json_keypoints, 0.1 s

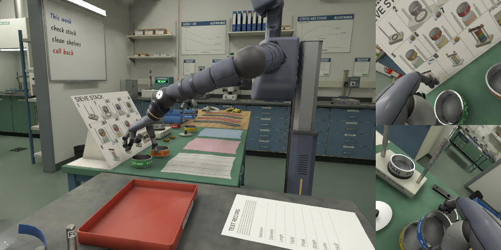R 506 -233 932, 0 0 -100, 100 -1 0, 70, tips 15 5 125, 24 90 126, 6 91 125, -10 43 56, -22 42 51. L 518 450 890, 0 1 -100, -100 0 0, 96, tips 15 9 124, 23 -103 125, 6 -104 125, -10 -40 66, -21 -39 59. Base. Camera 117 1311 1150, 25 -95 -18, -97 -25 1
{"right": {"points": [505.8, -232.8, 1052.0, 460.5, -232.3, 932.1, 550.6, -233.1, 931.9], "thumb": [15.3, 5.1, 125.0], "index": [23.8, 89.6, 125.8], "middle": [5.6, 90.7, 125.0], "ring": [-10.3, 42.9, 55.6], "little": [-22.0, 41.7, 50.6]}, "left": {"points": [518.3, 448.9, 1009.8, 459.8, 449.9, 890.1, 575.8, 449.6, 889.6], "thumb": [15.1, 9.5, 123.7], "index": [23.3, -103.3, 125.1], "middle": [6.0, -103.8, 125.4], "ring": [-9.8, -40.4, 65.8], "little": [-21.5, -39.0, 59.4]}, "base": [0.0, 0.0, 0.000]}

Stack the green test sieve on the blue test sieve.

{"right": {"points": [506.0, -196.5, 1054.9, 469.1, -195.9, 934.7, 544.3, -196.6, 935.1], "thumb": [17.8, 40.1, 120.0], "index": [22.9, 71.6, 125.0], "middle": [5.8, 73.6, 122.3], "ring": [-10.7, 42.3, 56.1], "little": [-21.2, 40.9, 51.1]}, "left": {"points": [517.7, 447.7, 1005.7, 459.2, 448.7, 885.9, 575.2, 448.4, 885.4], "thumb": [15.1, 9.6, 124.3], "index": [23.2, -103.3, 125.2], "middle": [5.9, -104.0, 125.3], "ring": [-9.9, -40.4, 65.3], "little": [-21.1, -39.1, 58.9]}, "base": [-0.1, 0.0, 0.000]}
